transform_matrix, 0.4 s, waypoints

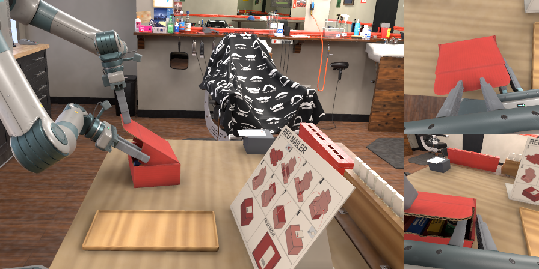R 531 -118 106, 84 1 -55, 0 -100 -2, 22. L 482 -11 210, 21 0 -98, 0 -100 0, 44. Base. Camera 397 -1377 594, 24 92 -31, 97 -24 3
right matrix: 0.546 -0.002 0.838 0.531 -0.017 -1.000 0.008 -0.118 0.838 -0.018 -0.546 0.106; gripper: 0.022
left matrix: 0.978 -0.003 0.208 0.482 -0.003 -1.000 0.004 -0.011 0.208 -0.004 -0.978 0.210; gripper: 0.044
base: 0.000 0.000 0.000

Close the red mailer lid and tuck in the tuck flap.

right matrix: 0.544 -0.002 0.839 0.513 -0.020 -1.000 0.011 -0.119 0.839 -0.022 -0.544 0.119
left matrix: 0.978 -0.003 0.207 0.482 -0.004 -1.000 0.002 -0.011 0.207 -0.003 -0.978 0.209
